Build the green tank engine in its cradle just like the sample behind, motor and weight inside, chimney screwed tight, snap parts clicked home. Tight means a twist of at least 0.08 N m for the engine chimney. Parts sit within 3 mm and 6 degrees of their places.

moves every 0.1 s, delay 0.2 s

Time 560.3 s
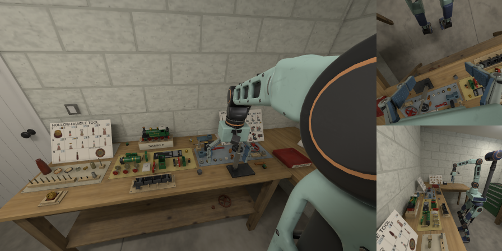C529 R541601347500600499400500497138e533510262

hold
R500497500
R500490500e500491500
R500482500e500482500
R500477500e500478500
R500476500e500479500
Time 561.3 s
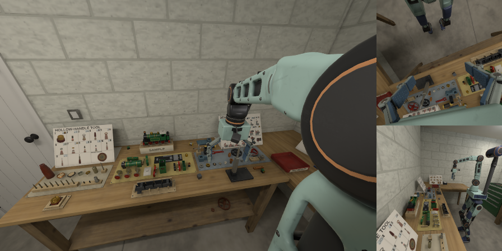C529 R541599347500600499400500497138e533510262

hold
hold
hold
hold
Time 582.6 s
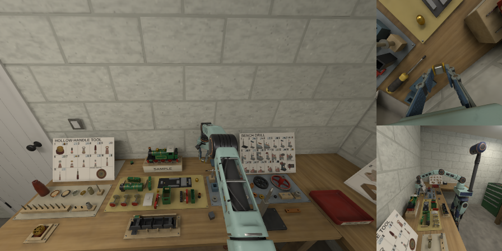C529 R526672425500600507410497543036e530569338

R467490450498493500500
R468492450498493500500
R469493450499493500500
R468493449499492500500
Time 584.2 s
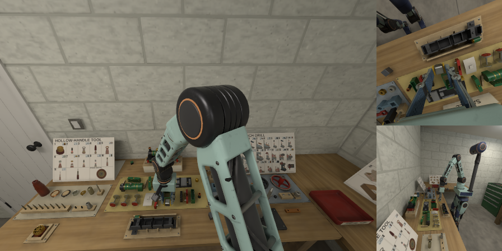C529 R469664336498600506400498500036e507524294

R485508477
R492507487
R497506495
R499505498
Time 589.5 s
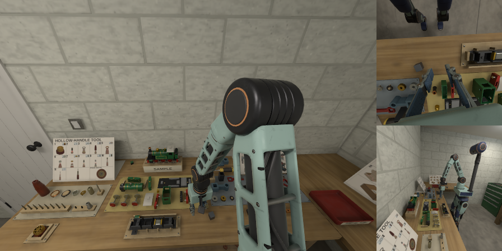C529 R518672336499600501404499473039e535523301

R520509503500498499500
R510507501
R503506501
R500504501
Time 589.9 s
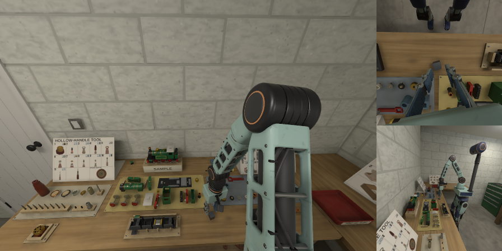C529 R530676338499600500405499468039e540526304

R500502500
R500501500
R500501500
hold
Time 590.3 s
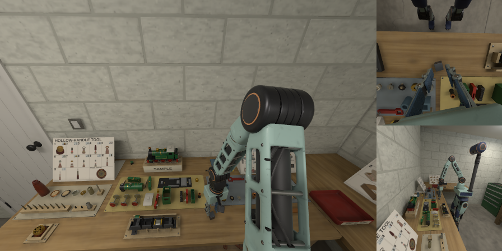C529 R531678338500600501405500469039e540526305

hold
R500508500
R501516500500499500500
R501517500
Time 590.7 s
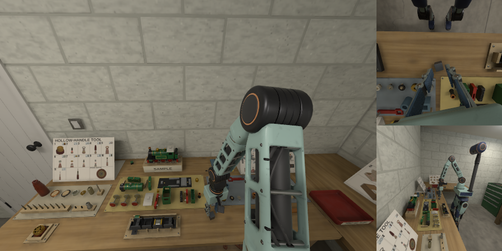C529 R531678338500600501405500469039e539527307

R500513500
R500507500
R500502500
hold
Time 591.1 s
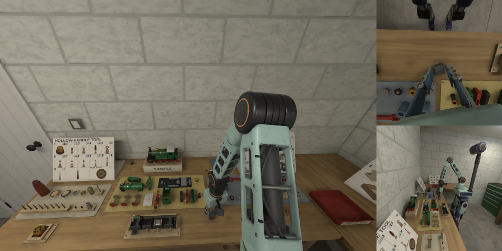C529 R531685338500600500405500468039e538531312

R500500499500500500476
R500500500
hold
hold
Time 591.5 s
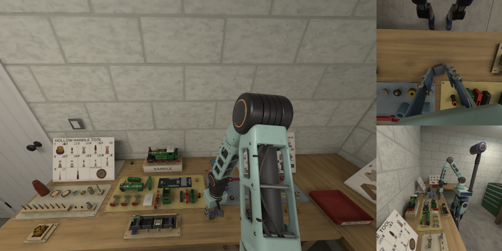C529 R531685338500600501405500468032e538531312

hold
hold
hold
hold
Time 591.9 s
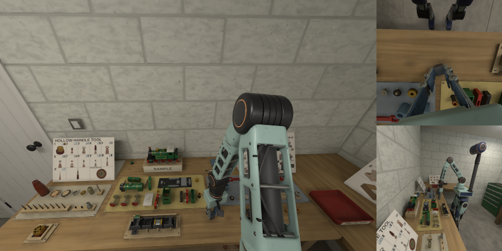C529 R531685338500600501405500468026e538531312

R500491500
R500482500
R500476500
R503474499
R521472497
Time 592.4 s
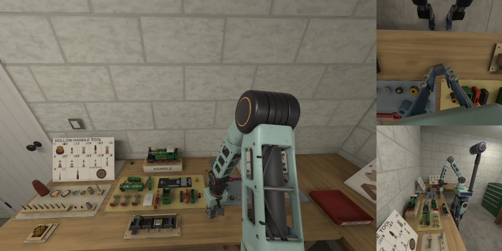C529 R531680338500600501405500468026e540527306

R541472494
R553478491499500500500
R555487491
R551494492
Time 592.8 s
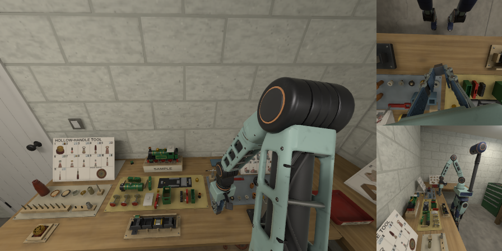C529 R543668336499600501405500468026e549520293

R543499493
R528503495
R515506498
R506505499
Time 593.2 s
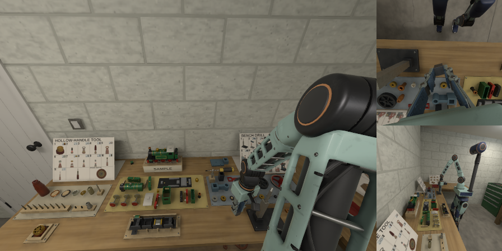C529 R563666333499600500405499468026e557521289

hold
R500499500
hold
hold
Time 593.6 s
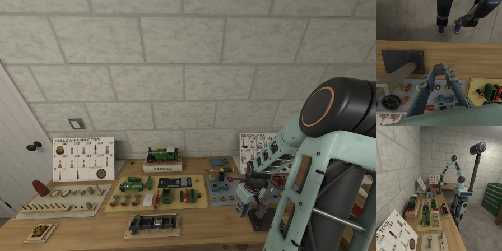C529 R566668333500600500405500468026e558521289

B499501500
B499504500
B500507500
B501510500
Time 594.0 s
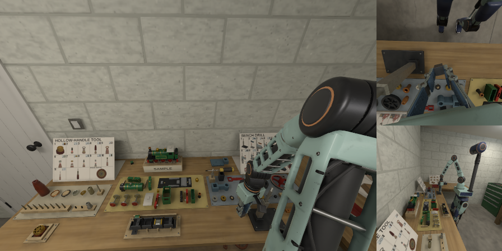C529 R566667333500600500405500468026e558521289

B500512500
B500514500
B500517500
B500519500
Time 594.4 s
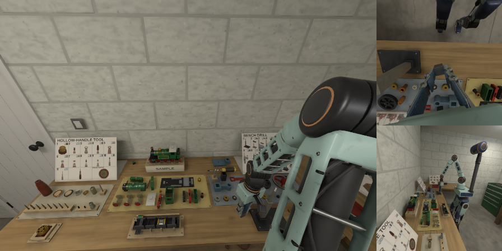C529 R566667333500600500405500468026e558521289

B500521500
B500524499
B500526499
B500529500
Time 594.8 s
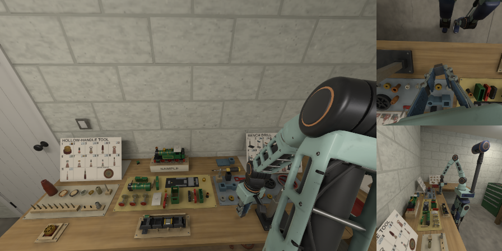C529 R566667333500600500405500468026e558521289

B500530500
B500532500
B500533500
B500535500
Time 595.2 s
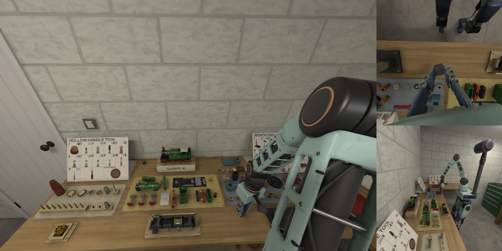C529 R566667333500600500405500468026e558521289

B500535500
B500537499
B500537499
B500539500
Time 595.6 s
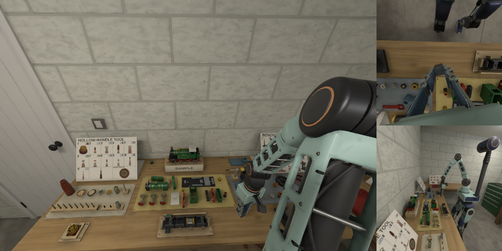C529 R566667333500600500405500468026e558521289

B500539500
B500539500
B500539500
B500540500
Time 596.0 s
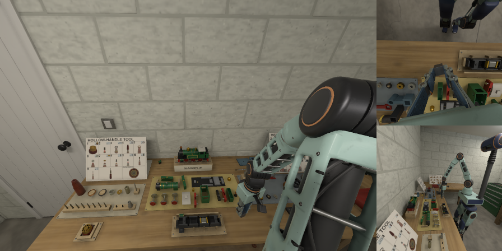C529 R566667333500600500405500468026e558521289

B500538499
B500538499
B500538500
B500537500
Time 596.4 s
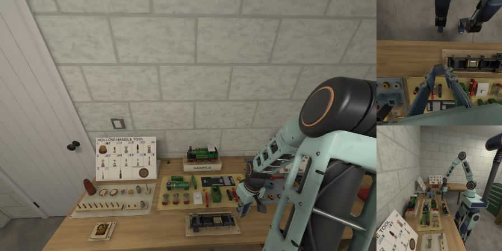C529 R566667333500600500405500468026e558521289

B500536500
B500535500
B500533500
B500533499
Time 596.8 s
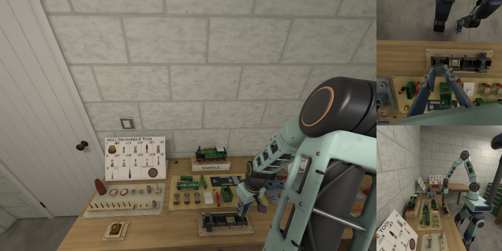C529 R566667333500600500405500468026e558521289

B500531499
B500529500
B500527500
B500524500
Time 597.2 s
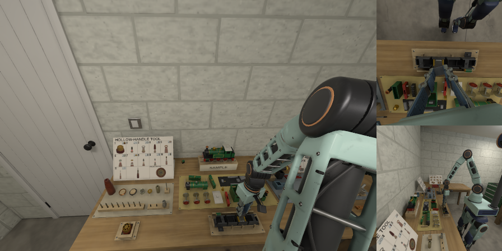C529 R566667333500600500405500468026e558521289

B500523500
B500520500
B500518500
B500515500
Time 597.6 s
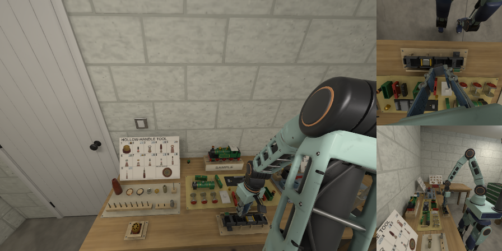C529 R566667333500600500405500468026e558521289

B500513500
B500510500
B500508500
B500505500
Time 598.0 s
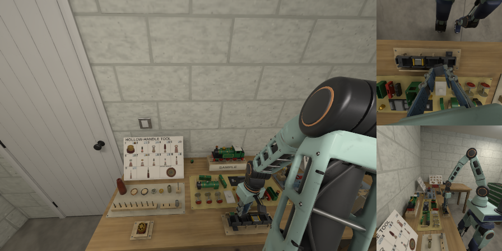C529 R566667333500600500405500468026e558521289

hold
hold
hold
hold
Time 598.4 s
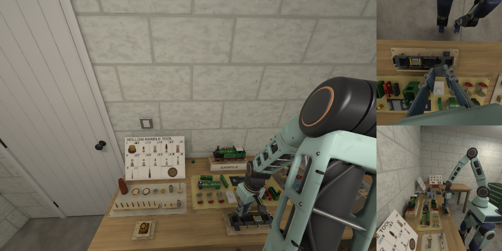C529 R566667333500600500405500468026e558521289

hold
R504497499500504500500
R510495498500509500500
R516497497500515500500
R519501497500518500500
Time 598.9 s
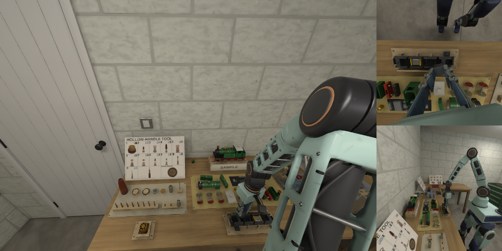C529 R567667332500600500404500472026e558521288

R515504498500514500500
R509505498500508500500
R504506499500504499500
R501505500
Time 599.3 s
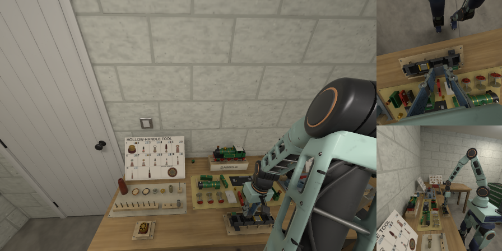C529 R574668331500600500400500494026e560522289

R499504500500500500500
hold
R500501500
hold
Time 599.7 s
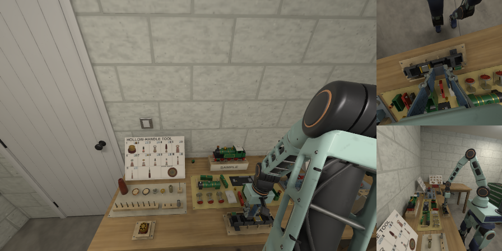C529 R574670331500600500400500496026e561523291

hold
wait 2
R500500499
R499501497
R499502497
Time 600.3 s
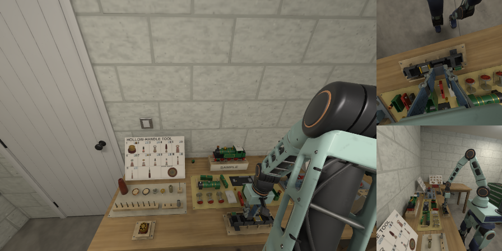C529 R574670331500600500400500495026e561523291

R499502498
R500502500
R500502500
R500502500
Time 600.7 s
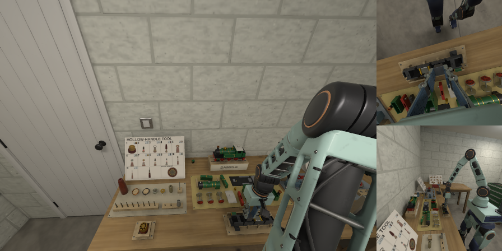C529 R574671330500600500400500495026e561523291

R500502500
R500503500
R500504500
R500504500
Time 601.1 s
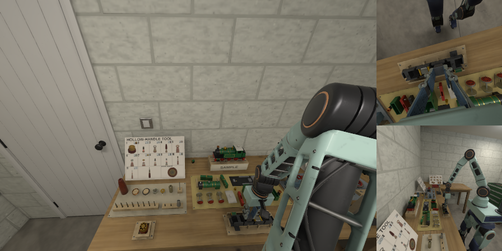C529 R574672330500600500400500495026e561524292

R500504500
R500505500
R500505500
R500505500
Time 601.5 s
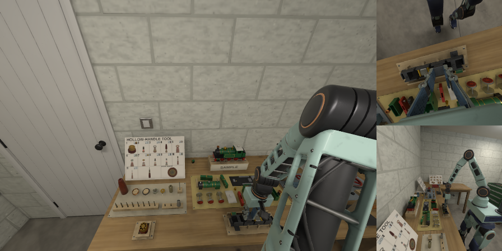C529 R574674330500600500400500495026e562525294

R500505500
R500505500
R500505500
R500505500
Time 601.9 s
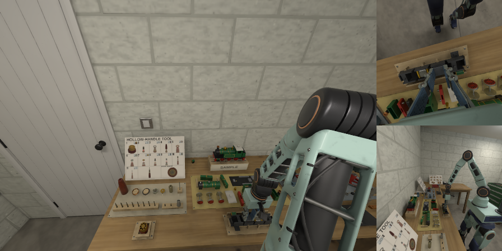C529 R574677330500600500400500495026e563526296

R500505500
R500503500
hold
hold
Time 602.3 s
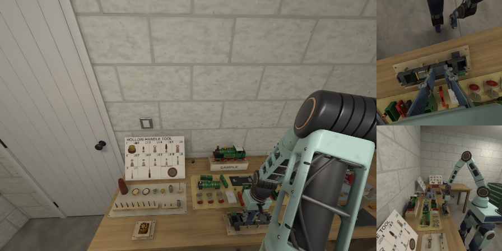C529 R574679330500600500400500495026e563528298

R500501500500500501510
R500501500500500501507
R500500500500500500500
hold
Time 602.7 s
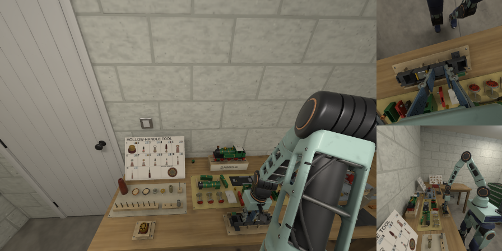C529 R574679330499600500400499495033e564528298

R500498500
R500490500
R499482501500500499503
R493482511500499499500
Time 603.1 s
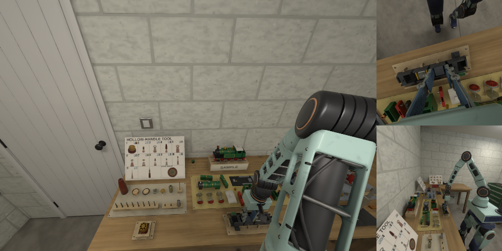C529 R574677330499600500400499495033e563527296

R486486523501497500500
R479490537502493500500
R473492547502490500500
R469493552503490500500
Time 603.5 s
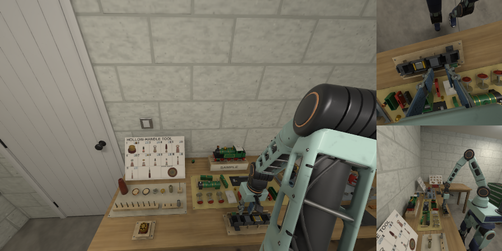C529 R568671340500600502401501490036e558524296

R469494552503490500500
R469495552504489499500
R469496553504489500500
R469496552504489500500
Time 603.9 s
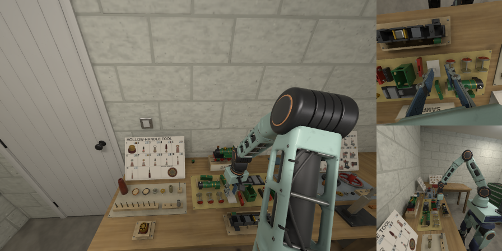C529 R553668366501600506404502472036e553529305

R471497551504489500500
R469498552504489500500
R470499552504490501500
R469502552504490501500
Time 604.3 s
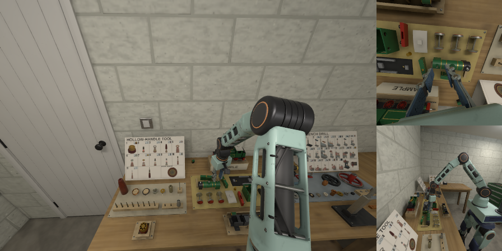C529 R541667386499599510409504458036e549536315

R470505551504489501500
R469506552504489501500
R470507552504490500500
R470509553504489501500
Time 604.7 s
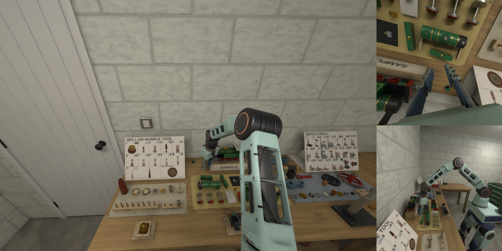C529 R528668409496599514417504444036e545549327

R471510550504489501500
R475510544504491501500
R479509537504493501500
R486508526
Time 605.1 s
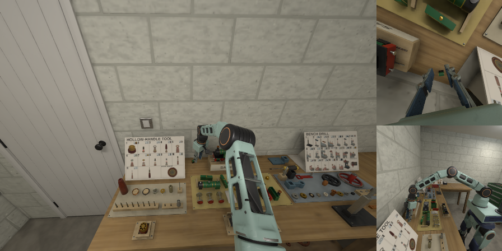C529 R515672430492598517427505432036e538570339

R492508515
R497506507
R500505502501500500500
R501503501
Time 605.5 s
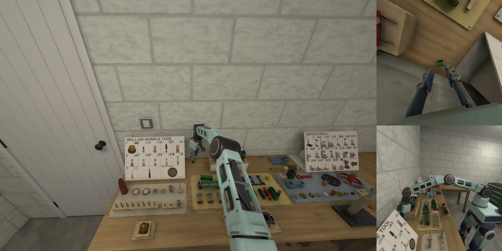C529 R511676438491598518429506430036e533581342

R501502500
R500501500
hold
hold
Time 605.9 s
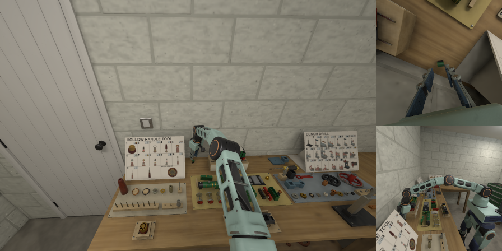C529 R511677438491598519429507430036e533582342

R500506499500504501500
R499511498499508502500
R499514498499510502500
R498513498499510502500
R499510498
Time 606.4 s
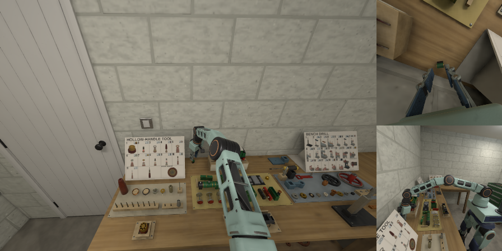C529 R511681437491598519422505437036e533583343

R500507500
R500508500500501500500
R500510500
R500507500
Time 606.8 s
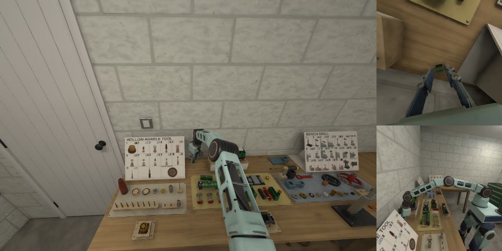C529 R510684437491598519419504442036e533585343

R500502500
hold
R500500500500499500477
hold
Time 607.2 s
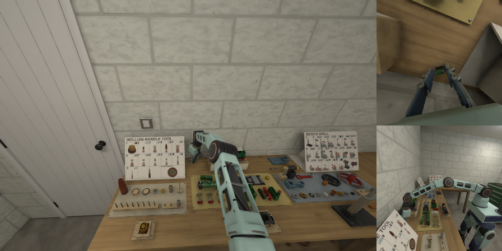C529 R510686437491598519419503442036e533586343

hold
hold
hold
hold
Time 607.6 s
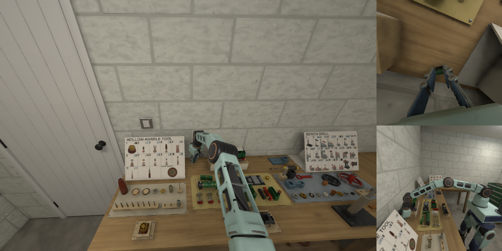C529 R510686437491598519419503441023e533586343

hold
hold
R500491500
R500482500
R500474500
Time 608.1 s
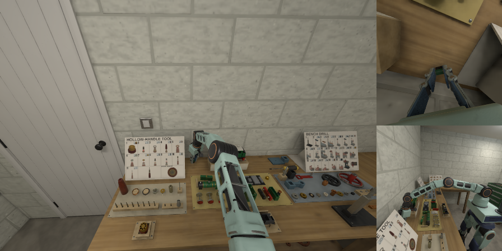C529 R510685437491598519419503441023e533585343

R500474497
R500476482e512463490
R501481464
R502482451
